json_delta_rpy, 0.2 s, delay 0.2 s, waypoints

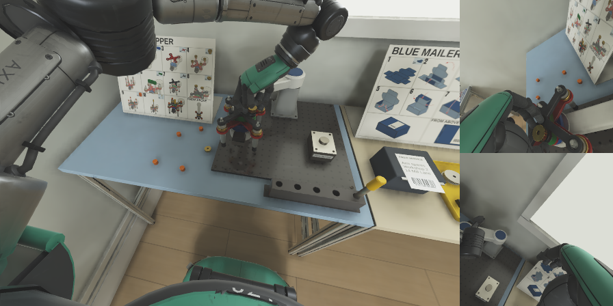R 478 -213 498, 0 -1 -100, 100 0 0, 96, tips 15 -12 123, 21 106 124, 4 106 125, -13 107 122, -28 104 102. L 517 35 192, 0 0 -100, 28 -96 0, 28, tips 15 -25 124, 24 -68 125, 7 -68 125, -10 -40 66, -21 -39 60. Base. Head 11 45. Camera 139 16 482, 59 14 -80, 19 -98 -3

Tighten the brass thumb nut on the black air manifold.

{"right": {"position": {"x": -0.2, "y": 0.0, "z": 0.1}, "rotation": {"roll": 0.3, "pitch": 0.1, "yaw": 0.0}}, "left": {"position": {"x": -0.2, "y": -0.3, "z": -0.5}, "rotation": {"roll": 0.0, "pitch": 0.0, "yaw": -2.2}, "grip": 0.21, "thumb": {"thumb_x": 0.0, "thumb_y": -4.0, "thumb_z": 0.0}, "index": {"index_x": -1.0, "index_y": 3.0, "index_z": 0.0}, "middle": {"middle_x": -1.0, "middle_y": 4.0, "middle_z": 0.0}, "ring": {"ring_x": -0.1, "ring_y": 0.4, "ring_z": -0.6}, "little": {"little_x": 0.3, "little_y": 0.1, "little_z": 0.0}}, "base": {"forward": 0.4, "left": -0.3, "turn_left": 0.0}}
